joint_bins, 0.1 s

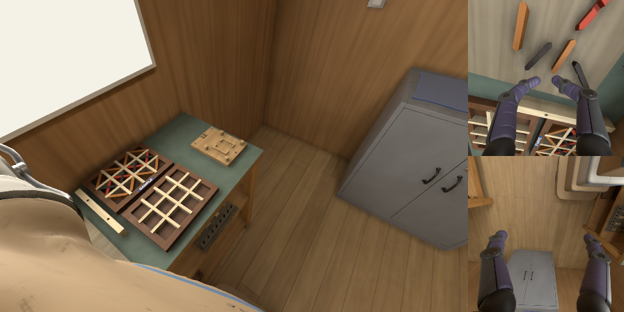R joints -15 133 18 136 -56 26 67, 263 -374 344, 0 0 -100, 0 100 0, 126, tips 0 -74 146, 0 74 147. L joints -9 100 -83 115 2 -14 17, 19 523 57, -1 -3 -100, -28 96 -2, 18, tips 0 18 146, 0 -17 146. Torso joints 624. Base. Head 31 49. Camera 80 42 690, 56 34 -75, 52 -85 0

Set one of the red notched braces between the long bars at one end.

128 128 128 128 128 128 128 255 128 128 128 128 128 128 123 127 121 123 139 132 110 36 128 128 128 128 128 128 128 128 128 128 128 128
